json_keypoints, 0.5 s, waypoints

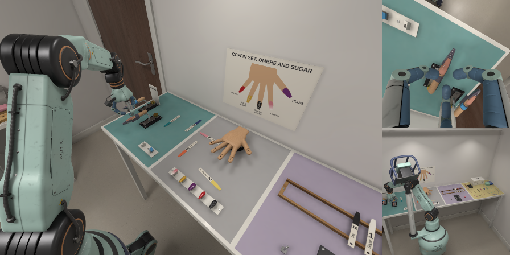R 368 395 957, 2 -3 -100, 6 100 -3, 30, tips 0 -23 132, 20 11 133, -20 12 132. Base. Camera 116 -322 1449, 51 55 -66, 70 -71 -6
{"arm": {"points": [365.9, 398.0, 1077.4, 366.7, 369.6, 958.1, 369.7, 419.6, 956.8], "thumb": [0.0, -23.1, 132.4], "index": [19.7, 11.3, 132.6], "middle": [-20.3, 11.8, 132.4]}, "base": [0.0, 0.0, 0.000]}

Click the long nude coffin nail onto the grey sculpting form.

{"arm": {"points": [359.9, 405.4, 1081.9, 369.2, 380.2, 962.3, 384.7, 427.7, 963.9], "thumb": [0.0, -22.6, 132.4], "index": [19.7, 11.2, 132.5], "middle": [-20.4, 11.9, 132.3]}, "base": [0.3, -0.3, 0.000]}
